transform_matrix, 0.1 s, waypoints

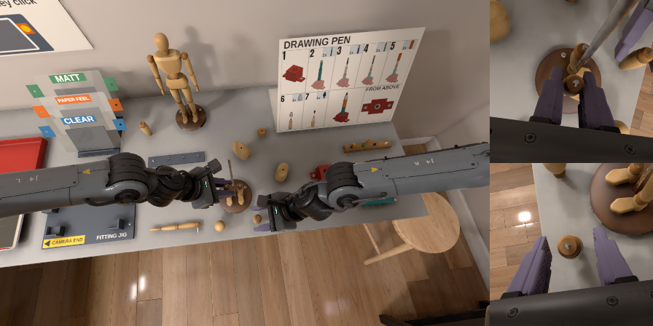R 309 -56 834, 0 56 -83, 100 0 0, 48. L 393 25 881, 11 -60 -79, -98 -18 -1, 21. Base. Camera 216 -6 1530, 36 -4 -93, -11 -99 0
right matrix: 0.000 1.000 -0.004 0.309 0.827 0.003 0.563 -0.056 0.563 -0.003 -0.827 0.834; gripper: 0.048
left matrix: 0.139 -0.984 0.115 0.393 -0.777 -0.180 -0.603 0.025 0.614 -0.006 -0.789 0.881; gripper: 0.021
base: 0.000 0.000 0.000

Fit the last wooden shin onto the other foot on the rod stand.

right matrix: -0.002 1.000 -0.003 0.308 0.826 0.003 0.564 -0.054 0.564 -0.001 -0.826 0.828
left matrix: 0.139 -0.984 0.115 0.394 -0.771 -0.180 -0.611 0.024 0.621 -0.004 -0.783 0.878; gripper: 0.000
